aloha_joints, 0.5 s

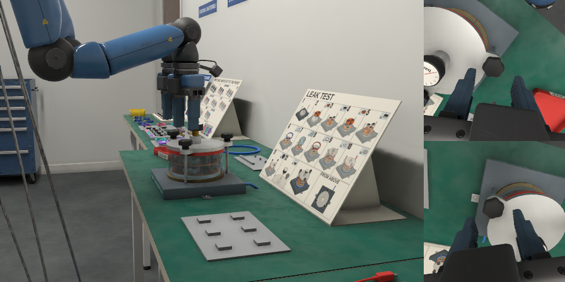R joints -10 5 103 0 -108 168, 456 -151 189, 0 0 -100, -37 93 0, 51. L joints -29 13 92 0 -106 -130, 462 9 189, 0 1 -100, -37 93 1, 50. Torso joints 842. Base. Camera 174 -1214 342, 31 93 -18, 95 -31 1
[-0.498, 0.233, 1.612, -0.005, -1.850, -2.265, 0.54, -0.172, 0.091, 1.799, 0.001, -1.893, 2.936, 0.54, 0.842, 0.000, 0.000, 0.000]

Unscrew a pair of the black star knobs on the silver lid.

[-0.501, 0.232, 1.587, 0.003, -1.823, -2.286, 0.54, -0.168, 0.083, 1.782, 0.000, -1.869, 2.958, 0.54, 0.842, 0.000, 0.000, 0.000]
